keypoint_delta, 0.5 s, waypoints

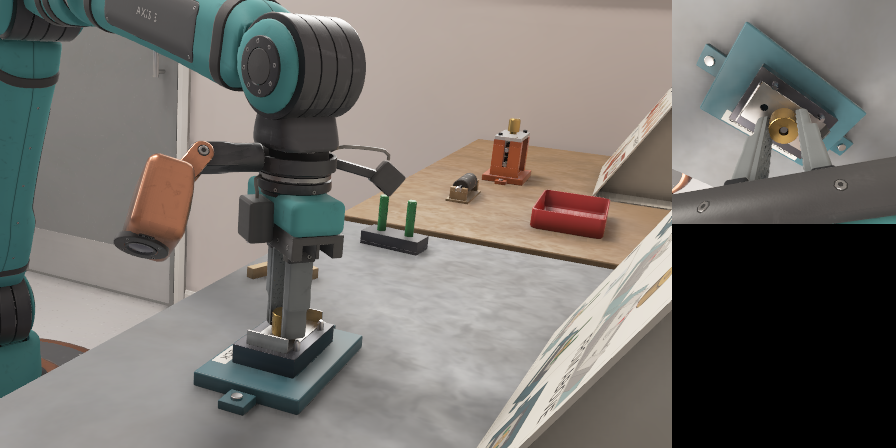R -25 259 611, 0 100 0, 44 0 -90, 25. Camera 307, 2 26 96, 100 -8 0

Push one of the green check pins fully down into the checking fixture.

R500497499496501511504501491
